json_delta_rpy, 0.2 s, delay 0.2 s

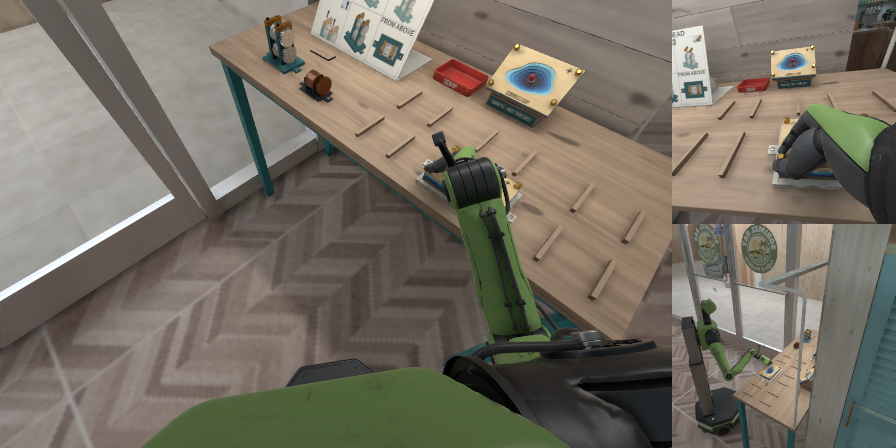R 543 -297 55, 58 27 -77, 41 -91 -1, 3, tips 16 33 124, 16 58 126, 6 44 67, -10 41 59. Base. Head -8 58. Camera 118 -10 540, 53 -7 -85, -14 -99 0

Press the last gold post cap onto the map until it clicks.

{"arm": {"grip": 0.00}}
